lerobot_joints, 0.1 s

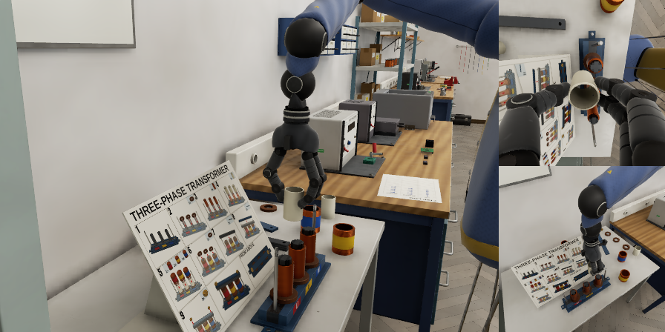R joints 111 17 -112 126 -66 7 11, 551 29 211, 1 0 -100, -99 -11 -1, 36, tips 0 -29 176, 15 30 177, -15 29 178. Torso joints 795. Base. Camera 64 910 551, 55 -79 -26, -82 -57 1
{"j1.pos": 111.4, "j2.pos": 16.6, "j3.pos": -111.7, "j4.pos": 125.9, "j5.pos": -66.1, "j6.pos": 7.4, "j7.pos": 10.7, "grip.pos": 24, "thumb_x.pos": 0.0, "thumb_y.pos": -28.9, "thumb_z.pos": 176.0, "index_x.pos": 15.2, "index_y.pos": 29.6, "index_z.pos": 177.5, "middle_x.pos": -15.2, "middle_y.pos": 29.1, "middle_z.pos": 177.7, "t1.pos": 794.5, "forward.pos": 0.0, "left.pos": 0.0, "turn_left.pos": 0.0}

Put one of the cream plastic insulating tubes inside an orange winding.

{"j1.pos": 110.1, "j2.pos": 11.6, "j3.pos": -110.0, "j4.pos": 126.3, "j5.pos": -65.8, "j6.pos": 6.8, "j7.pos": 13.0, "grip.pos": 14, "thumb_x.pos": 0.0, "thumb_y.pos": -8.9, "thumb_z.pos": 169.0, "index_x.pos": 15.2, "index_y.pos": 13.0, "index_z.pos": 172.5, "middle_x.pos": -15.2, "middle_y.pos": 12.6, "middle_z.pos": 172.7, "t1.pos": 795.1, "forward.pos": 0.0, "left.pos": 0.0, "turn_left.pos": 0.0}
